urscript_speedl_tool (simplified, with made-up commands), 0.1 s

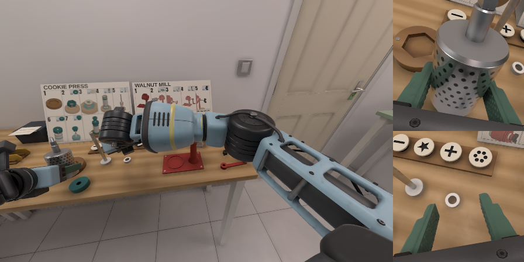R -266 326 385, -36 74 56, 82 -3 57, 52. L -426 336 288, -16 57 80, 98 0 19, 58. Base. Camera 433, 0 55 83, 100 0 0

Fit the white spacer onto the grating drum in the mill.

right: speedl(in_tool([-0.034, -0.043, 0.033, 0.06, 0.08, -0.04]), a=5)
right: rq_move(134)
left: speedl(in_tool([0.000, 0.000, 0.000, 0.00, 0.00, 0.00]), a=5)
left: rq_move(142)
set_base([0.000, 0.000, 0.00])
